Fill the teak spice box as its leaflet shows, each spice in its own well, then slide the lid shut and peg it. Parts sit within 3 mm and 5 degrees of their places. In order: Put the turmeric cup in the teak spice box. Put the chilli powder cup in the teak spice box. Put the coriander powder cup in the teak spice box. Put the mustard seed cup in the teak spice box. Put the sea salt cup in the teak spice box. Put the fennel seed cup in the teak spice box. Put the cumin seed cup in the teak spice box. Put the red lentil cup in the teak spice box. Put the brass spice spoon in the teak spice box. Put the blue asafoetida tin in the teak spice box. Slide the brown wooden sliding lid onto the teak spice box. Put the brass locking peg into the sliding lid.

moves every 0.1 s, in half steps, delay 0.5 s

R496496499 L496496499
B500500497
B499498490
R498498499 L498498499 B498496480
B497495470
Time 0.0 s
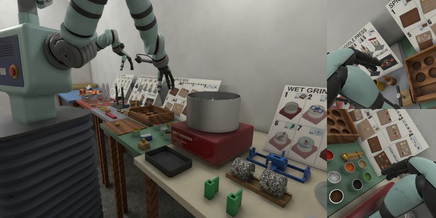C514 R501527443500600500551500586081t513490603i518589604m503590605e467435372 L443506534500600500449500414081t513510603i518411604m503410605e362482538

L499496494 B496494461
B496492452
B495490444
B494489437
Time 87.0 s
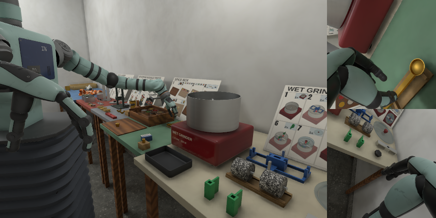C514 R461527308500600500599500511081t513490603i518589604m503590605e383435293 L513577507520597515440500580012t513478604i513444605m506464562e421522517

L500514500
L500528500t500497500i500502500
L498532499
L497526500t501494499i501505499m500500498
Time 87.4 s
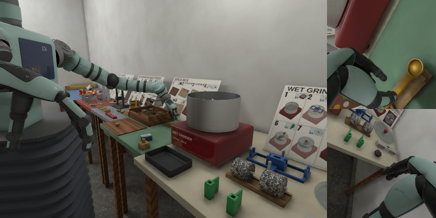C514 R461527308500600500599500511081t513490603i518589604m503590605e383435293 L514579506521597515440500580012t513478604i513444605m506464562e422523515

L497514500t500499500i500501500m499500500
Lt500496499i500503499m500500499
Lt500501501i500499501m500500501
Lt500498500i500501500
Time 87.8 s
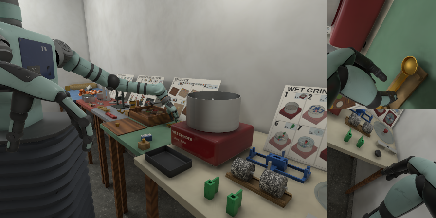C514 R461527308500600500599500511081t513490603i518589604m503590605e383435293 L514584506521597515440500580010t513477604i513445605m506464562e423524513

Lt500500501i500500501
Lt500495500i500504500
Lt500495500i500504500
Lt500494500i500506500
Li501505500
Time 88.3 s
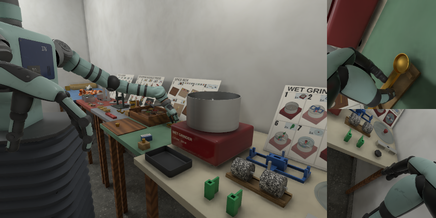C514 R461527308500600500599500511081t513490603i518589604m503590605e383435293 L514587506521597515440500580005t513473604i513447605m505464562e424526511

Lt500497499i500503499
Lt500494497i501505497m500500498
L497494500m500500497
L498480499t500492498i501508498
L497466500m500500497
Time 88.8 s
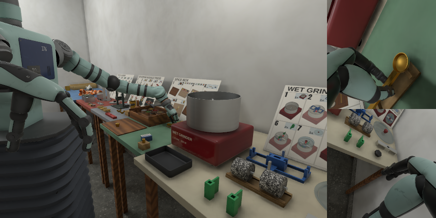C514 R461527308500600500599500511081t513490603i518589604m503590605e383435293 L514587506521597515440500580000t513469605i513450606m505464562e424526511

L497454500
L497444500
L493434502500498500500t501492498m500500498
L490430507500492500500
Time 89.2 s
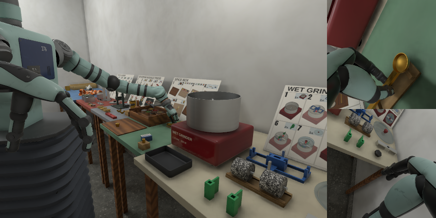C514 R461527308500600500599500511081t513490603i518589604m503590605e383435293 L514587506521597515440500580000t513469604i513451605m505463561e424526511

L479448515501482498500
L469470519501474498500
L459486522503470500500
L457496525503466500500
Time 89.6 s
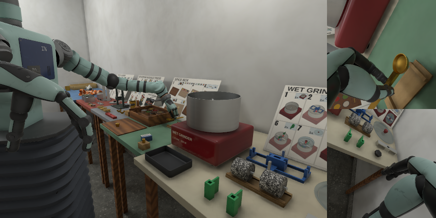C514 R461527308500600500599500511081t513490603i518589604m503590605e383435293 L514578506521597516440500580000t512469605i513451606m505463558e422523515

L455498527503464500500
L455498527503464500500
L457498528503464500500
L457498528503464500500
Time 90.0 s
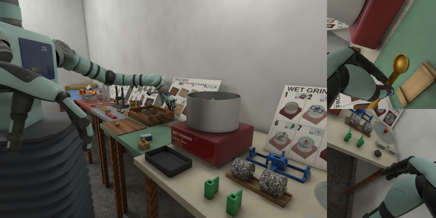C514 R461527308500600500599500511081t513490603i518589604m503590605e383435293 L510567509519596519430500571000t512468605i513451606m505463556e415518524

L457498528503464500500
L458496526504464501500
L455496527504464501500
L457498525504464501500
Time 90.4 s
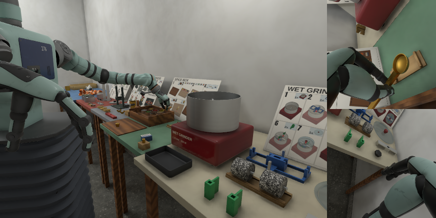C514 R461527308500600500599500511081t513490603i518589604m503590605e383435293 L500567515513596526414498550000t512468605i513451606m505463556e404516530

L458498526503464502500
L459498529503462502500
L457498528503462502500
L457496528503464502500
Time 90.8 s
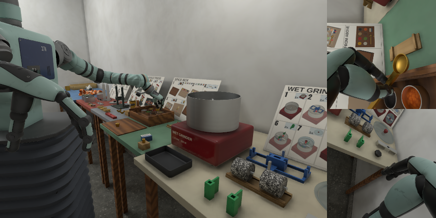C514 R461527308500600500599500511081t513490603i518589604m503590605e384435293 L491567522506595532403497525000t512468605i513451606m505463556e396516534

L457498528503464502500
L457498528503464502500
L459496529505464504500
L457498528505464504500
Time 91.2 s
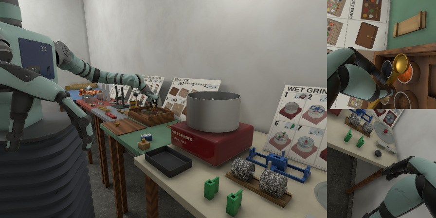C514 R461527308500600500599500511081t513490603i518589604m503590605e384435293 L481567528495594534400496496000t512468605i513451606m505463556e390516535

L459500525503466502500t502492498
L462506524502468504500
L471526519502476504500
L482544511502484501500
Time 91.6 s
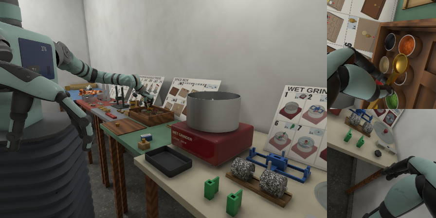C514 R461527308500600500599500511081t513490603i518589604m503590605e384435293 L470567535483593533406496466000t512468605i513451606m505463556e385515536

L491546506
L496538502
L497520498500500500500
hold
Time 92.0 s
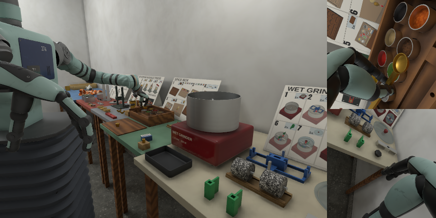C514 R461527308500600500599500511081t513490603i518589604m503590605e384435293 L463568540474592530417495445000t513468605i513451606m505463556e383516536

L498496499
hold
hold
hold
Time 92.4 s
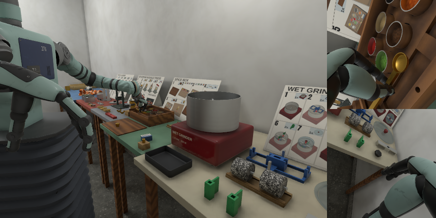C514 R461527308500600500599500511081t513490603i518589604m503590605e384435293 L460577542472592528421494439000t513468605i513451606m505463556e383521534

hold
L498496499
hold
hold
L497502498500502500500
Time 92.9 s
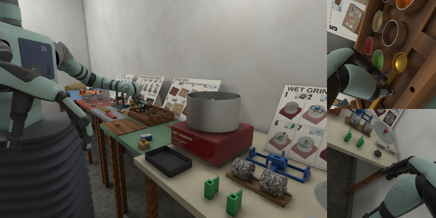C514 R461527308500600500599500511081t513490603i518589604m503590605e384435293 L460578542472592528421494439000t513468605i513451606m505463556e383521534

L497510498500506500500
L497512498
L498512499
L498512499
L498510499
L497504500
hold
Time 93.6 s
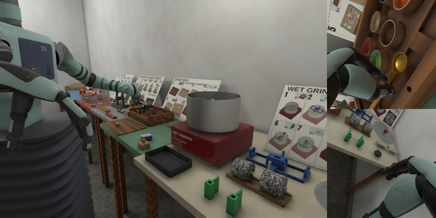C514 R461527308500600500599500511081t513490603i518589604m503590605e384435293 L460580541472591529419494441000t513468605i513451606m505463556e383522533

hold
hold
Lt500496499i500504499
Lt499500500i500501500
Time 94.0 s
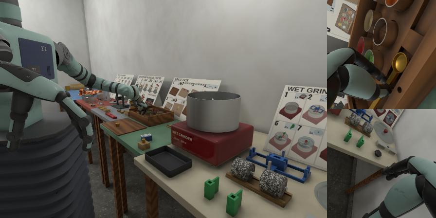C514 R461527308500600500599500511081t513490603i518589604m503590605e384435293 L460583541472591529419494441000t513468605i513451606m505463556e383523533

Lt500501500i500499500
Lt500502500i500499500
Lt501502500i500498500
Lt500503500i499497500
Lt500504499i500497499m500500502
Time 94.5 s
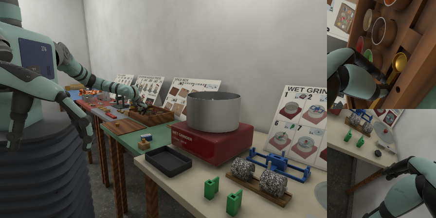C514 R461527308500600500599500511081t513490603i518589604m503590605e384435293 L460583541472592529419494441000t513468605i513451606m505463556e383523533

Li500499499m500501503
Lm500501503
Lt499504500m500501503
L497488498t499505500m500500502
